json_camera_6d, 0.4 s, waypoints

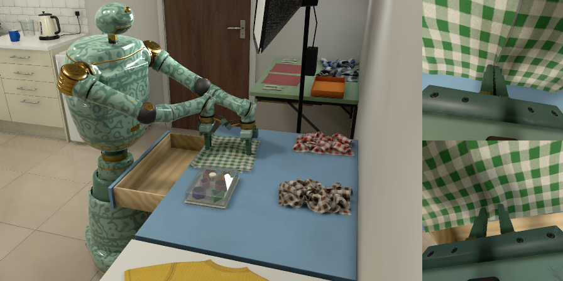R -13 24 1892, 4 90 43, -25 42 -87, 21. L 172 53 1855, 8 91 41, 26 -41 87, 2. Base. Camera 1638, -2 -90 -43
{"right": {"position": [-0.013, 0.024, 1.892], "rotation": [0.968, 0.075, -0.241, -0.250, 0.420, -0.872], "gripper": 0.021}, "left": {"position": [0.172, 0.053, 1.855], "rotation": [-0.961, -0.034, 0.273, 0.263, -0.413, 0.872], "gripper": 0.002}, "base": [0.000, 0.000, 0.000]}

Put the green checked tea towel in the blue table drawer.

{"right": {"position": [-0.003, 0.018, 1.886], "rotation": [0.968, 0.076, -0.241, -0.250, 0.419, -0.873], "gripper": 0.059}, "left": {"position": [0.172, 0.056, 1.857], "rotation": [-0.962, -0.034, 0.272, 0.262, -0.415, 0.871], "gripper": 0.000}, "base": [0.000, 0.000, -0.001]}
